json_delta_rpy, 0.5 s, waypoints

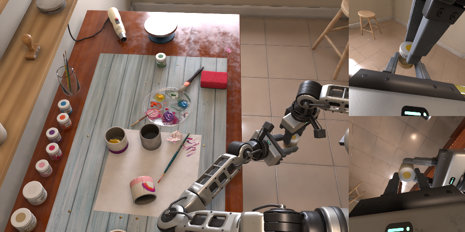R 441 119 156, 1 -1 -100, -65 76 -1, 42. L 440 122 117, 45 -81 -38, -87 -49 1, 41. Camera -223 395 1138, 59 9 -80, 10 -99 -4

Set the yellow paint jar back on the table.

{"right": {"position": {"x": 0.1, "y": 1.0, "z": -0.6}, "rotation": {"roll": 0.3, "pitch": 0.2, "yaw": -4.5}, "grip": 0.29}, "left": {"position": {"x": -0.1, "y": -0.5, "z": 0.6}, "rotation": {"roll": 0.0, "pitch": -1.1, "yaw": 0.9}, "grip": 0.29}}
